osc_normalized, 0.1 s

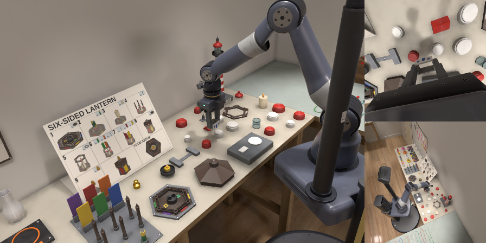R 407 296 95, 0 0 -100, 48 -88 -1, 43. Base. Camera -595 733 772, 82 -25 -52, -34 -94 -8

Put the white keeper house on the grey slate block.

[-0.128, -0.054, 0.005, 0.003, -0.003, -0.024, 0.33, 0.000, 0.000, 0.000]
